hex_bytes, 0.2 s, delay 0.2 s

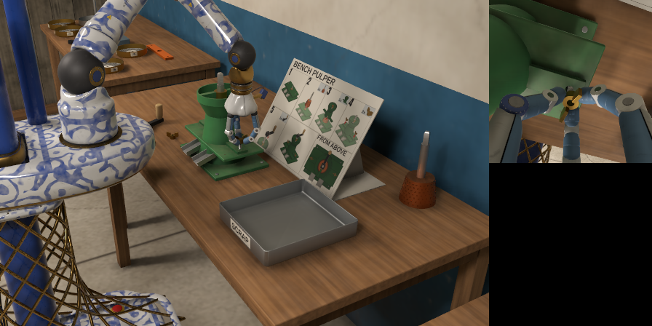R -20 675 1444, -3 100 5, 26 6 -96, 13, tips 0 -14 146, 14 8 144, -11 8 145. Base. Camera 1564, -1 46 89, 100 1 0

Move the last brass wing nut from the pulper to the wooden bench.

8007FB7FC800800800FFF8008008008008008008007F0801800800800
